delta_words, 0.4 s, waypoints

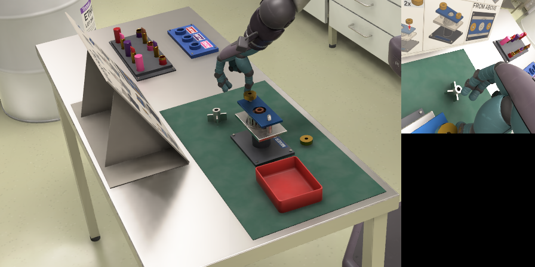R 6 783 1379, 0 100 0, -82 0 58, 38, tips 10 19 124, 24 72 125, 6 72 125, -10 41 66, -22 39 59. Base. Camera 903, -5 55 83, 100 10 0

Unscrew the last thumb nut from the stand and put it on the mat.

R right 9 near 37 cw 2 close 3t506503500i500500500m500500500r500500500l500500499
